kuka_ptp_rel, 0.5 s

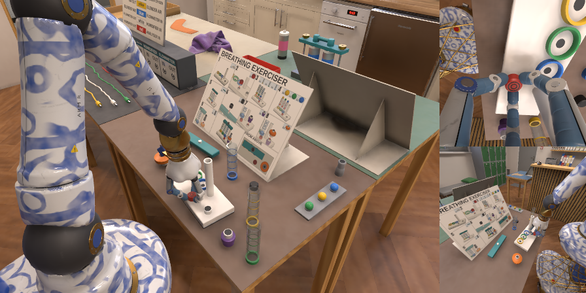R joints -32 21 -22 136 10 21 42, 387 51 37, 8 -6 -100, 77 -63 10, 20, tips 0 -16 144, 15 10 146, -16 10 146. Torso joints 503. Base. Camera -23 -377 658, 62 49 -61, 59 -80 -3

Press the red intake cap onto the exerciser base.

PTP_REL {A1 -1.50, A2 -2.08, A3 -1.53, A4 0.09, A5 -1.38, A6 1.91, A7 1.19}
GRIP(5.7)
SET_thumb({thumb_x 0.0, thumb_y -7.5, thumb_z 4.3})
SET_index({index_x 9.7, index_y 3.6, index_z 5.2})
SET_middle({middle_x -9.6, middle_y 5.1, middle_z 5.1})
